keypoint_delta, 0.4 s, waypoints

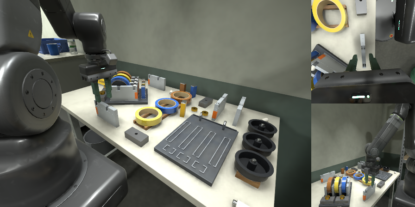R -188 224 481, -1 100 0, -61 -1 -79, 36. Base. Camera 331, 0 46 89, 100 -1 0

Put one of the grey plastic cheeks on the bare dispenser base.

R500566496501500501500501503
